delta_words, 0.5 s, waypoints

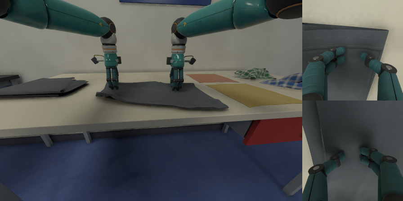R 114 153 481, -1 100 0, 10 0 -99, 33, tips 0 -26 146, 12 24 146, -12 25 146. L -180 151 495, -1 100 4, -9 -4 99, 33, tips 0 25 146, 12 -24 146, -12 -24 146. Base. Head 0 26. Camera 974, 0 44 90, 100 0 0

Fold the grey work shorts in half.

R away 5 tipaway 0 close 1t500500500i500500501m500499501 L left 2 down 1 away 8 tipaway 0 open 1t500500500i500501500m500500500
